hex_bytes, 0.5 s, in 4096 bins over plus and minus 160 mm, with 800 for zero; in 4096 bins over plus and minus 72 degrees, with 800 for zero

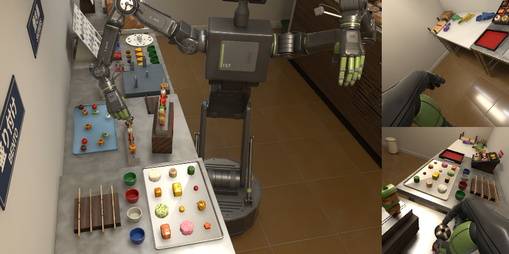R -233 975 1264, 40 91 9, 22 0 -98, 18, tips 14 23 124, 15 68 125, 6 44 68, -10 41 61, -21 40 55. L 504 608 1060, 0 100 0, 5 0 100, 96, tips 15 12 123, 21 -106 124, 4 -106 125, -13 -107 122, -28 -104 102. Base. Camera 1161, 2 63 78, 100 -3 0

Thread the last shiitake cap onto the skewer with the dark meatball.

6BB801AA5800800800F788008008008008008008008008008008008008008008008047FF7FF800800800000800800800800800800800800800800800800800800800800800800
